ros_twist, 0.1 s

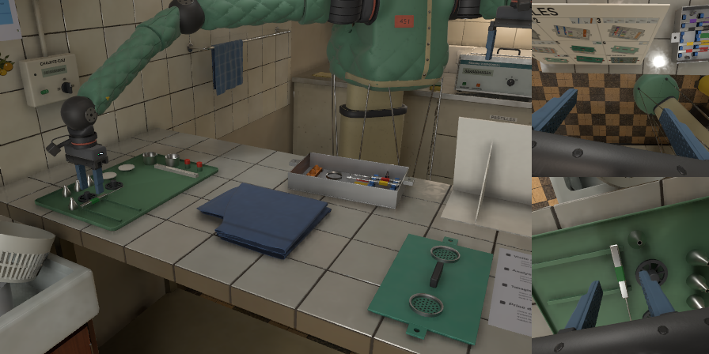R 474 -1090 60, 0 0 -100, -65 -76 0, 50. L 657 4 397, 0 0 -100, -81 -59 0, 110. Base. Camera 1707 -850 589, -90 18 -40, 20 98 0

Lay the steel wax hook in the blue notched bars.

right_twist: {linear: {x: 0.003, y: 0.002, z: -0.037}, angular: {x: 0.00, y: 0.00, z: -0.09}}
right_gripper: {position: 0.020}
left_twist: {linear: {x: 0.000, y: 0.000, z: 0.000}, angular: {x: 0.00, y: 0.00, z: 0.00}}
left_gripper: {position: 0.110}
cmd_vel: {linear: {x: 0.000, y: 0.000}, angular: {z: 0.00}}
